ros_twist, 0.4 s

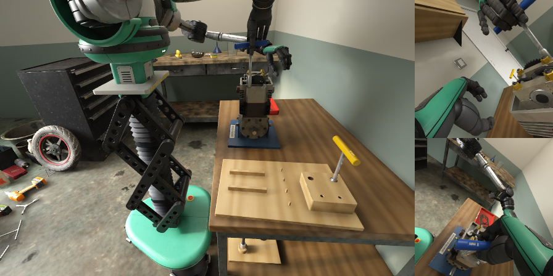R 405 32 1145, -7 0 -100, 6 100 -1, 8, tips 13 29 126, 22 61 128, 5 44 115, -11 47 113, -34 116 93. L 550 154 1044, 30 -51 -81, -37 72 -59, 42, tips 15 -18 124, 21 -75 125, 4 -76 125, -9 -41 57, -21 -41 52. Base. Camera 316 -740 1242, -10 85 -51, 100 8 -6

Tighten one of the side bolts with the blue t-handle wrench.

right_twist: {linear: {x: -0.002, y: -0.001, z: 0.001}, angular: {x: 0.00, y: 0.00, z: 0.00}}
right_gripper: {position: 0.000}
right_thumb: {thumb_x: 0.005, thumb_y: -0.001, thumb_z: 0.001}
right_index: {index_x: 0.000, index_y: 0.000, index_z: 0.000}
right_middle: {middle_x: 0.002, middle_y: -0.011, middle_z: -0.008}
right_ring: {ring_x: 0.006, ring_y: -0.023, ring_z: -0.021}
right_little: {little_x: 0.000, little_y: 0.000, little_z: 0.000}
left_twist: {linear: {x: 0.000, y: 0.000, z: 0.000}, angular: {x: 0.00, y: 0.00, z: 0.00}}
left_gripper: {position: 0.042}
left_thumb: {thumb_x: 0.000, thumb_y: 0.000, thumb_z: 0.000}
left_index: {index_x: 0.000, index_y: 0.000, index_z: 0.000}
left_middle: {middle_x: 0.000, middle_y: 0.000, middle_z: 0.000}
left_ring: {ring_x: 0.000, ring_y: 0.000, ring_z: 0.000}
left_little: {little_x: 0.000, little_y: 0.000, little_z: 0.000}
cmd_vel: {linear: {x: 0.000, y: 0.000}, angular: {z: 0.000}}
